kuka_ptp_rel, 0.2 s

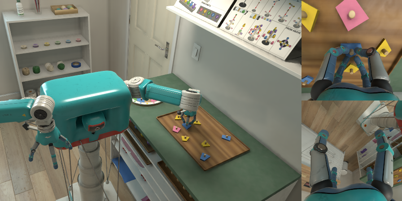R joints 115 78 -77 117 125 -98 -24, 341 -245 323, 0 0 -100, 0 100 0, 126, tips 0 -73 123, 72 0 123, 0 72 123, -72 0 123. L joints 97 42 126 120 90 64 87, 136 606 40, -1 0 -100, -68 -73 1, 21, tips 0 17 123, 17 0 123, 0 -17 124, -17 0 123. Torso joints 447. Base. Camera 1119 -318 1094, -69 44 -57, 48 87 9

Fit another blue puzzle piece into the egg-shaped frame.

L: PTP_REL {A1 -0.83, A2 0.17, A3 1.35, A4 -0.30, A5 1.08, A6 -0.62, A7 -0.34}
L: GRIP(12.6)
L: SET_thumb({thumb_x 0.0, thumb_y -3.9, thumb_z -0.1})
L: SET_index({index_x -5.1, index_y 0.0, index_z 0.0})
L: SET_middle({middle_x 0.0, middle_y 4.9, middle_z 0.1})
L: SET_ring({ring_x 4.6, ring_y 0.0, ring_z 0.0})
